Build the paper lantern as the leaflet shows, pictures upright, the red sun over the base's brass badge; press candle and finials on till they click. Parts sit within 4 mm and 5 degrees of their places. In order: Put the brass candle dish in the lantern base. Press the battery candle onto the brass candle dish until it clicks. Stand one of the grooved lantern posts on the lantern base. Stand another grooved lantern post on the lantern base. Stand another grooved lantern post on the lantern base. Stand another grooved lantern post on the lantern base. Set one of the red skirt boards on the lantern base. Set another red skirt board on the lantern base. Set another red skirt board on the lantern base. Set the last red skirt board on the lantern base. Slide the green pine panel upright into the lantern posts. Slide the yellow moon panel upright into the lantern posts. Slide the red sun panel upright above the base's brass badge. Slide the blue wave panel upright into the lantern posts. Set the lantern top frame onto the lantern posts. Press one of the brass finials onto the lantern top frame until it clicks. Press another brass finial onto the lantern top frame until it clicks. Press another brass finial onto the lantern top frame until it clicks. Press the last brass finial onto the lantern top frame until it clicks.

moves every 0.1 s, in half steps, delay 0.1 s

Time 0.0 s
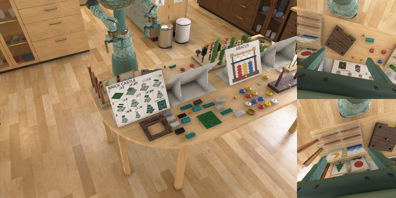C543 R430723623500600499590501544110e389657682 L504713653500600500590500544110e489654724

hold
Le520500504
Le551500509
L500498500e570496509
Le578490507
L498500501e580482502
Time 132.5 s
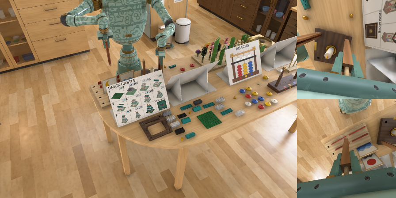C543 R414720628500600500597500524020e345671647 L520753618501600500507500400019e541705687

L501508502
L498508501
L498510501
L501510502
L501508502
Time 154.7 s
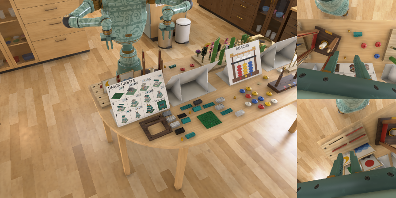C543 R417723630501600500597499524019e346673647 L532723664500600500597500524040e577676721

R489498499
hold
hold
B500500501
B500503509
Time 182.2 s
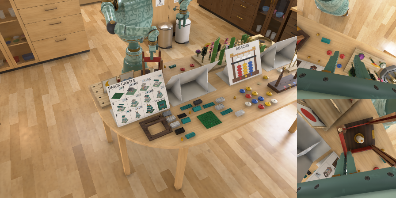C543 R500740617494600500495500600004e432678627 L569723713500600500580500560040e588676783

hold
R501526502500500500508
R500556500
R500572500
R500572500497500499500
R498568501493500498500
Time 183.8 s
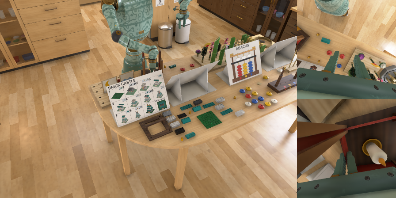C543 R500785617495599488495512599007e437702637 L569723713500600500580500560040e588676783

R499522498498500501511
R499512498
hold
hold
hold
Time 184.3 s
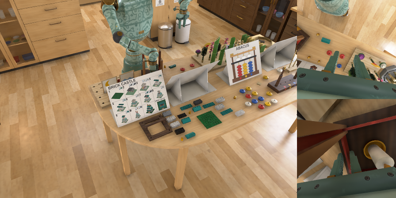C543 R500787617495599487495513599018e438703638 L569723713500600500580500560040e588676783

hold
R500472500
R498444501502500499500
R498428501504500499500
R498422501506502500500e488456475
R500408500513502502500
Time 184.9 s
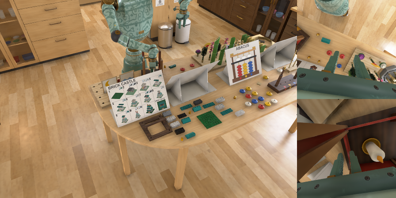C543 R500776617496599488495511599018e435696633 L569723713500600500580500560040e588676783

R500394500520500502500
R501388502517500501500
R498386501
R498386501504500501500
R490390501503500501510
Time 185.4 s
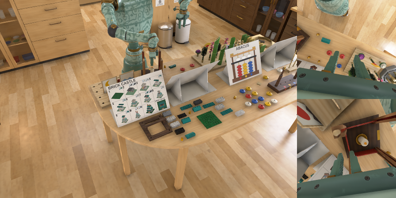C543 R500748617495600499495501600018e431681627 L569723713500600500580500560040e588676783

R459418504503496501500
R424452505502490499500
R399476505502488499500
R389492506502488499500
R387498509502486499500
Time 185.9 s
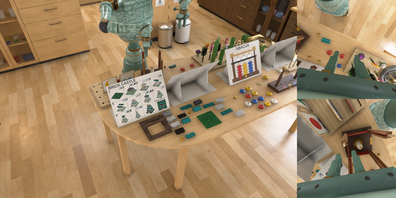C543 R483732618496600499489500599028e410674624 L569723713500600500580500560040e588676783

R389500508502486499500
R389500508503486501500
R387502507503486501500
R389506506500486500500
R391518507500484500500
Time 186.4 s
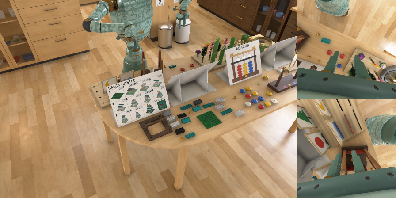C543 R453732620498600500476500597028e381673632 L569723713500600500580500560040e588676783

R408546506502482499500
R432574505502482499500
R463596503502484499500
R488606502499486498500
R498608501499486498500
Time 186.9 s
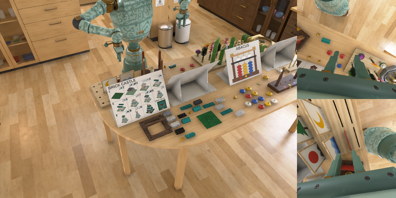C543 R435750622499600501461499592028e370677639 L569723713500600500580500560040e588676783

R500604500499488498500
R501584502499490498500
R501560502499492498500e515520495
R503530501
hold
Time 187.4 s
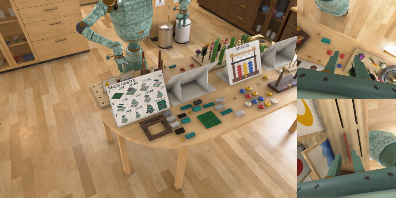C543 R435773622500600501452499588028e374684638 L569723713500600500580500560040e588676783

hold
hold
hold
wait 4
R506522505
R511544509498500501500
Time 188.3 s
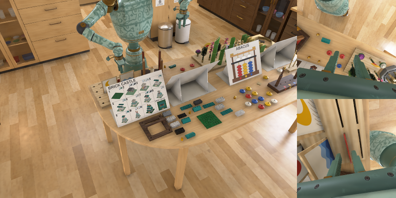C543 R436773622500600501452500588028e375685637 L569723713500600500580500560040e588676783

R512556511
R511558509
R506554506
R501546504
R501540502
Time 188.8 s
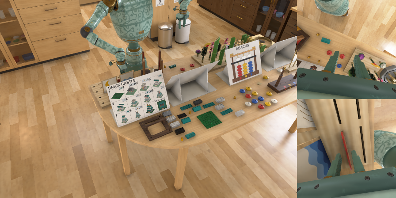C543 R438788624500600500452500588028e381693637 L569723713500600500580500560040e588676783

R500534500
R500518500
hold
R498500501
R498500501500500500472
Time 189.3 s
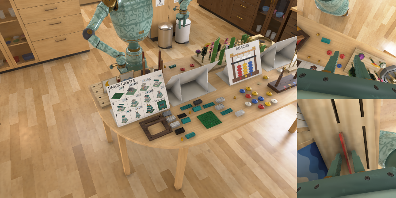C543 R438794624500600500452500588028e382696637 L569723713500600500580500560040e588676783

hold
hold
hold
R500498500
hold
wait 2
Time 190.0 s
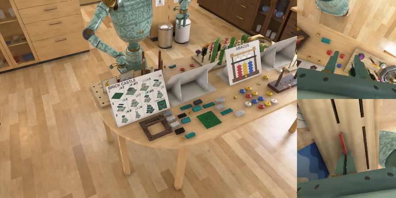C543 R438794624500600500452500588004e382696637 L569723713500600500580500560040e588676783

R499478503
R499454503
R499436503
R498424501500502500500
R498408501500504500500
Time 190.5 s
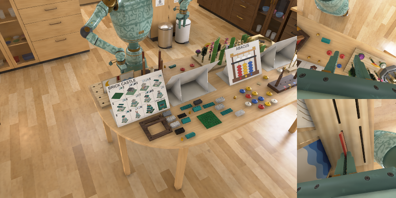C543 R438781625500600499453501588004e378689637 L569723713500600500580500560040e588676783

R500398500500508500500
R500394500500510500500
R500392500502510499500
R499392503503510501500
R499392503503512501500
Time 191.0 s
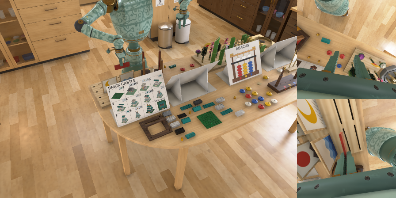C543 R438753625501600499460501592004e370677639 L569723713500600500580500560040e588676783

R501392502501512502500
R505394503501512502500
R523400512502512499500
R545412523502514499500e532476475
R570442535503512501500
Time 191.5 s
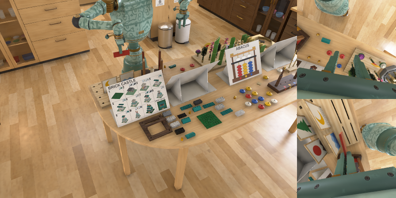C543 R443726627501600499471501596004e371670637 L569723713500600500580500560040e588676783

R589470543501512502500
R597488547500512500500
R597496549501510497500
R597498549501510497500
R595498549499510498500
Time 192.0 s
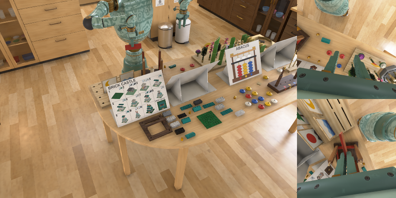C543 R468723639500600499481501598004e397669626 L569723713500600500580500560040e588676782

R597498549499510498500
R597500549502512499500
R595502549502512499500
R588504546501510497500e598504511
R563518533499508496500e564518511
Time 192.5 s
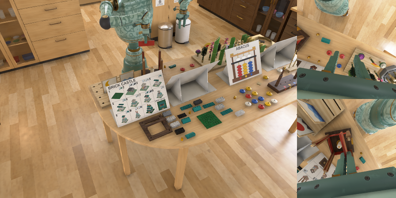C543 R493723651499600500491500600004e427668625 L569723713500600500580500560040e588676782

R533530517499508498500
R510524505
hold
hold
R500500500
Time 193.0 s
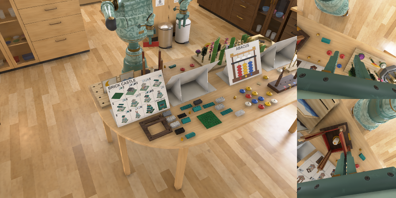C543 R497727653500600499495501600004e431671626 L569723713500600500580500560040e588676783

R500502500
R501516497
R505528496
R504534499
R500530500
R498518501
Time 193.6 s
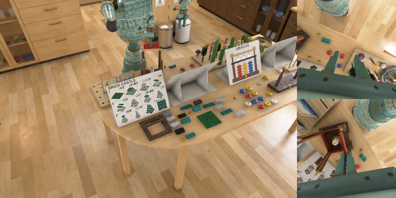C543 R498734653500600500495500600004e432676626 L569723713500600500580500560040e588676783

hold
hold
hold
R500502500
R500506500501498502500
R498510501
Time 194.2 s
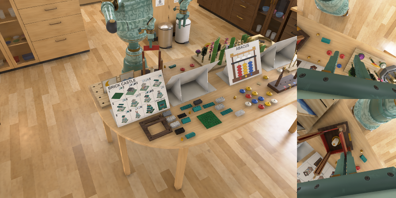C543 R498736652499600500494500600004e432677626 L569723713500600500580500560040e588676783

R498510501
R500510500
R500510500
R499510503
R499510503
